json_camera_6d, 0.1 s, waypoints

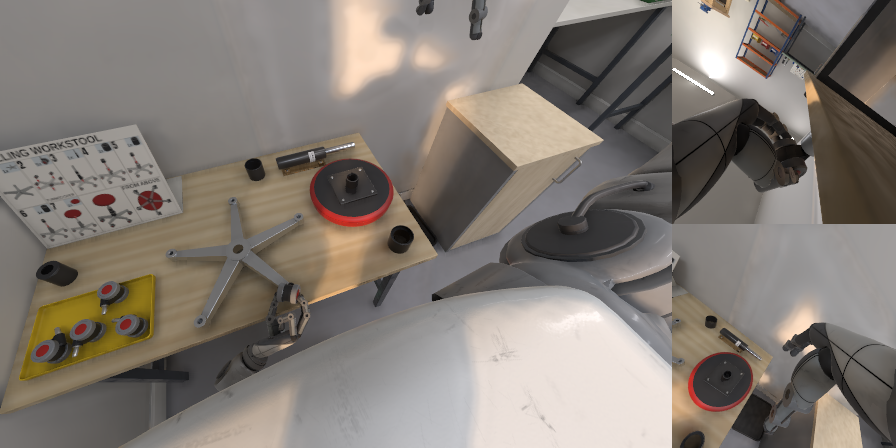R 187 -347 415, 0 54 84, -42 -76 49, 104, tips 9 -10 133, 26 112 135, 7 113 135, -11 43 72. L -122 201 664, 11 -98 17, -99 -9 11, 44, tips 13 -16 134, 26 -76 135, 7 -77 135, -11 -46 60. Base. Head -25 57. Camera 1412, 0 -54 -84
{"right": {"position": [0.187, -0.347, 0.415], "rotation": [-0.909, 0.350, -0.227, -0.417, -0.764, 0.492], "gripper": 0.104, "thumb": [0.009, -0.010, 0.133], "index": [0.026, 0.112, 0.135], "middle": [0.007, 0.113, 0.135], "ring": [-0.011, 0.043, 0.072]}, "left": {"position": [-0.122, 0.201, 0.664], "rotation": [0.087, 0.182, 0.979, -0.990, -0.094, 0.105], "gripper": 0.044, "thumb": [0.013, -0.016, 0.134], "index": [0.026, -0.076, 0.135], "middle": [0.007, -0.077, 0.135], "ring": [-0.011, -0.046, 0.060]}, "base": [0.000, 0.000, 0.000], "head": [-0.431, 0.998]}

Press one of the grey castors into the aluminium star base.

{"right": {"position": [0.188, -0.346, 0.416], "rotation": [-0.909, 0.351, -0.226, -0.417, -0.765, 0.491], "gripper": 0.104, "thumb": [0.009, -0.010, 0.133], "index": [0.025, 0.112, 0.135], "middle": [0.007, 0.113, 0.135], "ring": [-0.012, 0.043, 0.072]}, "left": {"position": [-0.122, 0.202, 0.665], "rotation": [0.065, 0.179, 0.982, -0.991, -0.102, 0.085], "gripper": 0.030, "thumb": [0.016, -0.049, 0.127], "index": [0.024, -0.061, 0.132], "middle": [0.006, -0.062, 0.130], "ring": [-0.011, -0.046, 0.061]}, "base": [0.000, -0.001, 0.000], "head": [-0.431, 0.998]}
